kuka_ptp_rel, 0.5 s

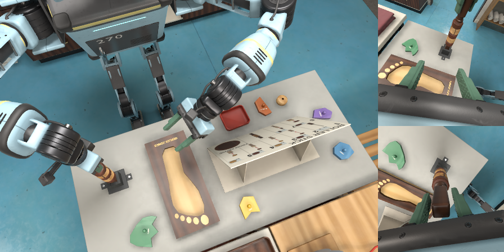R joints 135 38 -101 91 -75 91 -82, 540 -208 291, -1 0 -100, -72 -70 1, 42. L joints 131 40 -104 99 -52 40 -37, 545 46 304, 13 -75 -64, -99 -17 0, 66. Torso joints 411. Base. Camera 804 3 1052, -35 12 -93, 34 94 0

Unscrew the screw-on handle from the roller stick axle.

R: PTP_REL {A1 2.53, A2 -0.77, A3 -4.09, A4 -0.10, A5 1.96, A6 -2.18, A7 55.75}
L: PTP_REL {A1 -0.19, A2 0.01, A3 -0.04, A4 -0.03, A5 0.01, A6 -0.06, A7 -0.13}
SET_torso({t1 0.9})
